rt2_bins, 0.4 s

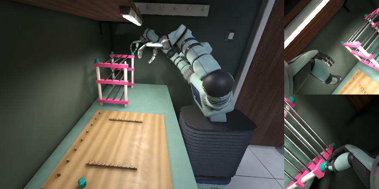R 660 -372 355, 24 0 -97, 97 -1 24, 5, tips 13 31 105, 18 50 105, 3 48 105. L 539 171 386, 42 -7 -91, -89 16 -42, 40, tips 13 -11 105, 17 -64 105, 4 -65 106. Base. Camera 526 873 512, 3 -90 -42, -100 -5 4

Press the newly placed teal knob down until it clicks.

0 129 127 118 128 128 128 255 129 137 125 127 124 126 129 124 126 127 129 128 128 128 128 127 128 128 128 128 128 128 128 128 128 128 128 128
